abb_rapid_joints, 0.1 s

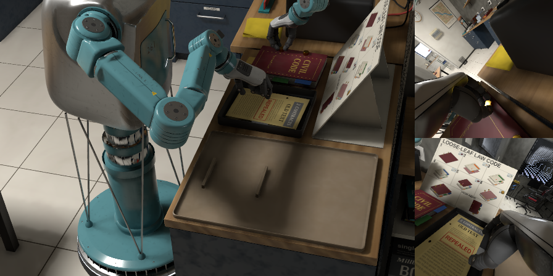R joints 75 31 -82 131 31 -89 104, 436 -21 103, 2 33 -94, 100 -6 0, 37, tips 15 11 124, 15 82 126, 6 43 74. L joints 93 45 -101 84 102 -108 -156, 437 328 47, -1 0 -100, 96 -29 -1, 10, tips 16 -36 123, 23 -62 125, 5 -59 124. Torso joints 256. Base. Camera 806 -1446 1143, -27 73 -63, 95 30 -5
T_ROB_R: MoveAbsJ [75.4,30.7,-82.1,130.5,30.9,-88.6,103.5], vmax, fine, tool0;
T_ROB_R: g_MoveTo 36.7;
T_ROB_R: Set_thumb [15.4,11.1,124.4];
T_ROB_R: Set_index [15.4,82.1,125.6];
T_ROB_R: Set_middle [6.4,43.5,74.1];
T_ROB_L: MoveAbsJ [93.2,45.1,-101.5,84.3,101.6,-107.9,-156.5], vmax, fine, tool0;
T_ROB_L: g_MoveTo 9.5;
T_ROB_L: Set_thumb [15.8,-35.8,123.1];
T_ROB_L: Set_index [23.3,-61.7,124.8];
T_ROB_L: Set_middle [5.4,-58.8,124.4];
Set_torso [256.4];
Set_base [0.0,0.0,0.0];

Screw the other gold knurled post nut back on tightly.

T_ROB_R: g_MoveTo 36.5;
T_ROB_R: Set_thumb [15.9,11.0,124.4];
T_ROB_R: Set_index [15.5,82.6,125.9];
T_ROB_R: Set_middle [6.3,43.6,73.8];
T_ROB_L: MoveAbsJ [91.3,47.1,-98.4,80.4,107.6,-105.8,-145.6], vmax, fine, tool0;
T_ROB_L: g_MoveTo 10.0;
T_ROB_L: Set_thumb [15.8,-34.7,123.1];
T_ROB_L: Set_index [23.3,-62.7,124.8];
T_ROB_L: Set_middle [5.4,-59.8,124.4];
Set_base [0.0,0.1,0.0];
